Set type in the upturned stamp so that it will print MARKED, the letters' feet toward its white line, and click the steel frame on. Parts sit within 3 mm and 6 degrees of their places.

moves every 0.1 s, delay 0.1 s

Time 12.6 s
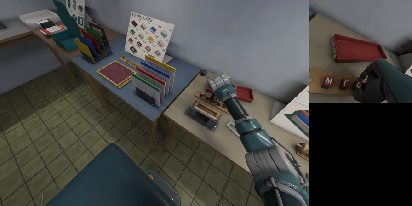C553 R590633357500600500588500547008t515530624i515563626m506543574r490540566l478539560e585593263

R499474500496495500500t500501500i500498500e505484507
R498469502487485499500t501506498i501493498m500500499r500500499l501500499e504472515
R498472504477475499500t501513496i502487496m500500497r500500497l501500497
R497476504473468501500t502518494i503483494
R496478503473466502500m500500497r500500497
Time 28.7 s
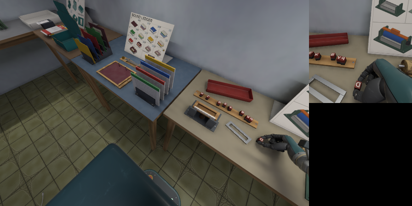C553 R630636298463582544576500565008t515531625i515564625m507544574r490540566l478539560e613566185

R498492500t500502499i500498499
R498478500t500508497i501493497m500500499r500500499l501500499
R498462501500499500500t501514495i502487495m500500497r500500497l501500497
R497451501500498501500t502518494i503483494
R491447504499497501500i503484495m500500497r500500497
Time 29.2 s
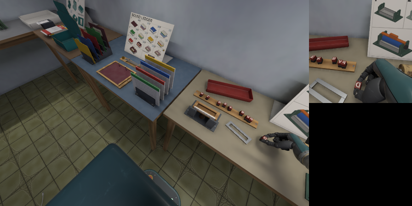C553 R630623298462582543575500566005t515533624i515561625m507544572r490540564l479539557e612562182

R481450510499496501500t502516495m500500497r500500497l501501497
R470460516499496501500m500500497
R459474522499497501500m500500497r500500497e505495513
R452487525499497501500m500500497r500501497l500500498e507496522
R449495527499496501500e507501526
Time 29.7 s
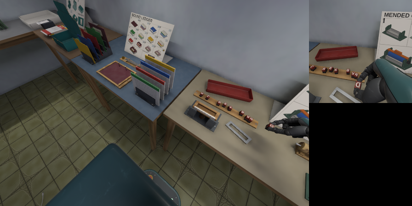C553 R616606305459582540572502569005t515533624i516561625m507544568r490540560l479540554e614558187

R449499526499496501500m500500497r500501497l500500498
R449500526499497501500
R449501526499497501500t503516495m500500497r500501498l500501498
R449500527499497501500
R449500527499497500500e502507541
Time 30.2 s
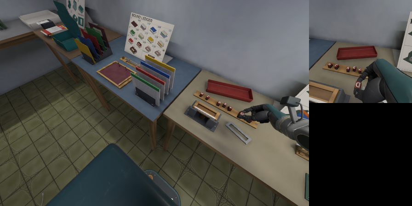C553 R588606319454582535567506574005t515533624i516561625m507544564r490542557l478541551e617563204

R449500526499497500500m500501499r500501499l500501500e500505543
R449501526500497501500e497506544
R450502525500497501500
R457505522
R467508517500498500500
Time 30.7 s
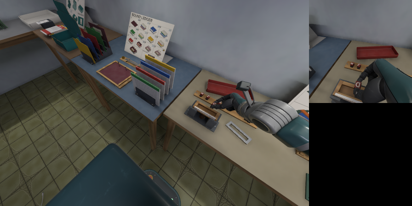C553 R565606331452581532563507577005t515533624i516561625m507545563r490543556l478542551e615566227

R479508510
R490504503500500500500
hold
hold
hold
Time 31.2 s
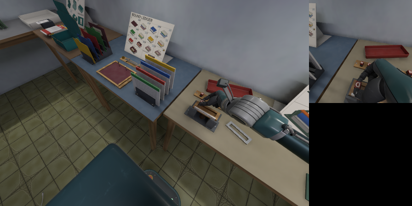C553 R558609335452582532563507577005t516533624i516561625m507545563r490543556l478542551e613569231

hold
hold
R500500500
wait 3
R499501500499500500500
R499504500498501500500
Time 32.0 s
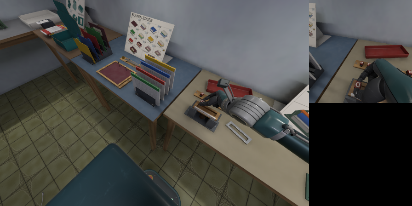C553 R559609335452582531563508577005t516533624i516561625m507545563r490543556l478542551e614569231

R499505501498502500500
R498506501498502501500
R499505501
R499506501498502500500
R499505502
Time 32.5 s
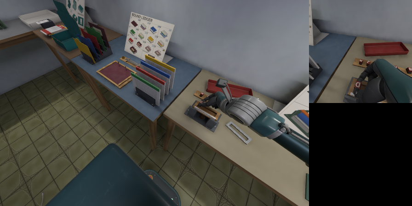C553 R559612335452582530565511575005t516533624i516561625m507545563r490543556l478542551e613570233

R499505502
R500505502e500499501
R500505502
R500504503
R498504501502500499500
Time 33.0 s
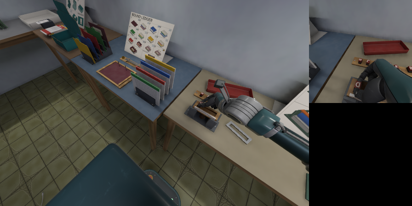C553 R560615337452582530566511575005t516533624i516561625m507545563r490543556l478542551e612570234

R497504499503500498500
R496504499504500497500
R496504499504500497500
hold
Rt503516495
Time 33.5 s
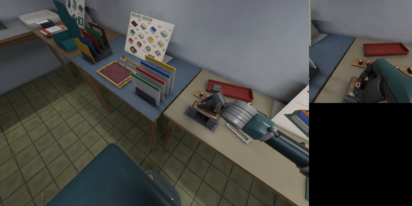C553 R559616337455582535566504575005t516533624i517561625m507545563r490543556l478542551e612573233

hold
hold
Rt502512497i501489497
R498500500t500503499i500497499
Rt500499500i500501500
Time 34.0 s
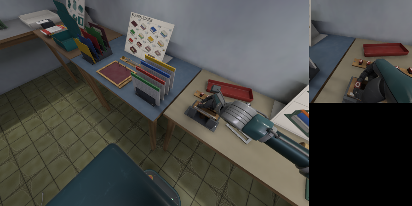C553 R559616337455582535566504575006t516532624i516561625m507545563r490543556l478542551e612573233

R499500500t500499500i500501500
R499499500t500499500i500502500
R499498500t500498500i500503500
R498497500t500493499i500507500m500499502r500499502l500499501
R498494499t500488500i500513500m500498506r500499504l501498503
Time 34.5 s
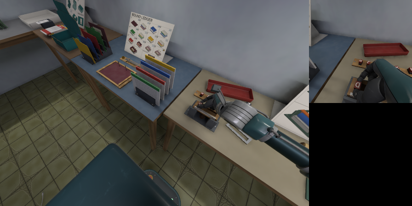C553 R559615337455582535566504575012t516529624i516565625m507545563r490543556l478542551e612573233

R498488499t500487500i499512500m500498507l501498506
R501482500500500498500m499499507r500499506l501498504
R513480504497500494500m499500505l500500502
R526481508493500489500i499501500m500500504r500499505l500500502e502473509
R536489512491500486500r500499503l500500502e501472511
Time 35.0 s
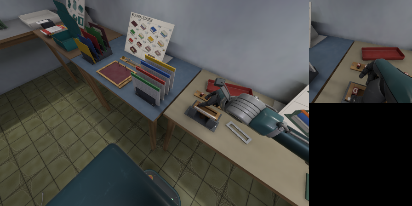C553 R567607338464588530566502575029t516516624i515577625m506543573r490540564l478539557e613566235

R541497513491500486500r500500502l501499502e499479511
R544505513490500486500t499500500l500500502e498484511
R544508512490500486500
R541514512489499486500
R537521511489499486500
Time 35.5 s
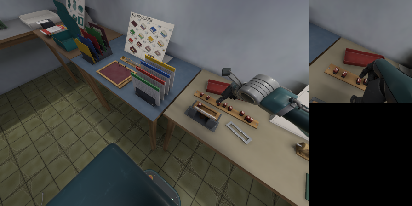C553 R588611344484598514566500575030t515515624i515577625m507543574r490541566l478539559e612558241

R532528510489499487500
R528532508490500488500
R521528506493500492500
R515521504e495506509
R507511502
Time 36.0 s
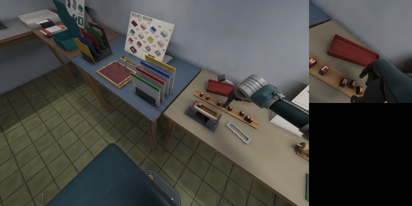C553 R602625347500600499565501576030t515515624i515577625m507543574r490541566l478539559e608561249

hold
hold
hold
hold
R502507503t500503500i500498500
R504515507t500505500i500495500
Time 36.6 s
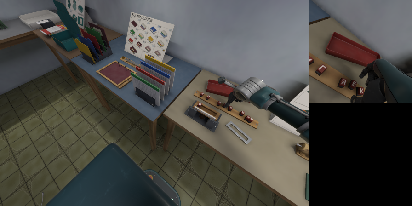C553 R603627348500600500565500576029t515516624i515577625m507543574r490541566l478539559e607561249

R503518506t500505500
R500515503t500505500i500496500
R499510500t500504500i500496500
Rt500504500i500496500
R499501499t500504500i500496500
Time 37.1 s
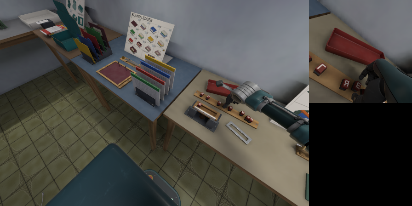C553 R604634349500600500565500576019t515523625i515570625m507543574r490541566l478539559e606565251

Rt500505500i500496500
Rt500505500i500496500
Rt500505500i500495500
Rt500505500i500495500
R499497500500499500500t500505500i500495500
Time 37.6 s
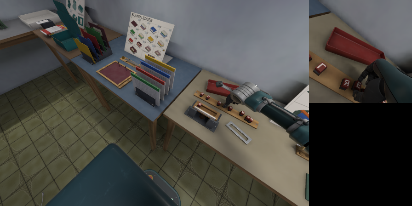C553 R604634349500600500565500576010t515529625i515565625m507543574r490541566l478539559e606565251

R499486500t500505500i501495500
R499473501497496499500t500501500i500499500
R498466502489486496500t500507498i501493498m499500499r500500499l501500499
R496467503480474494500t501513495i502487495m500500497r500500497l501500497
R494470503476467494500t502517494i503483494
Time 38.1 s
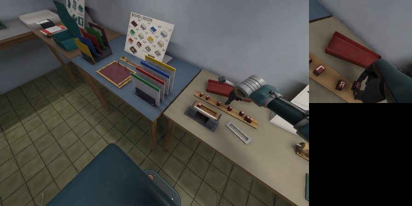C553 R604624349504599490554506584006t515532625i515562626m506543573r490541565l479539559e605558254

R491474502476465495500m500500497r500500497e484479526
R489477500477464497500t502517494m500500497r500500497l501500498
R486480498479463498500m500500497l501500498
R484483496480462500500m500500497r499500497l500500498
R482486495481462501500i502483494m500500497r499500497l500500498
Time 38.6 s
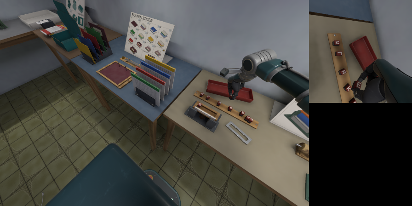C553 R600612348527588461498541591004t515533624i516561625m507543569r491540561l480539555e597550265

R480489494483462503500
R479492493484461505500t502516495m500500497r500501497l500501498e485498514
R479495492485461506500e485499515
R479496492486461508500e486502512
R479498491488461510500m500501498r500501499l500501499e489505510
